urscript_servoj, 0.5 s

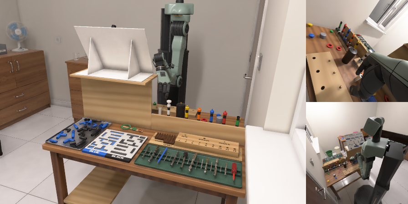R joints 40 0 137 25 -106 -29, 433 -164 124, 1 0 -100, 100 5 1, 24, tips 19 27 149, 20 86 150, 8 53 89, -14 49 79. Torso joints 610. Base. Camera 1927 -451 642, -93 13 -35, 13 99 2
servoj([0.6929, -0.0026, 2.3909, 0.4443, -1.8514, -0.5024])
rq_move(203)
set_thumb([0.019, 0.027, 0.149])
set_index([0.020, 0.086, 0.150])
set_middle([0.008, 0.053, 0.089])
set_ring([-0.014, 0.049, 0.079])
set_torso([0.610])
set_base([0.000, 0.000, 0.0000])

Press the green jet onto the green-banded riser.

servoj([1.0544, -0.1275, 2.3739, 0.5971, -1.8659, -0.8175])
rq_move(202)
set_thumb([0.019, 0.026, 0.149])
set_ring([-0.014, 0.049, 0.078])
set_base([0.000, 0.000, 0.0005])
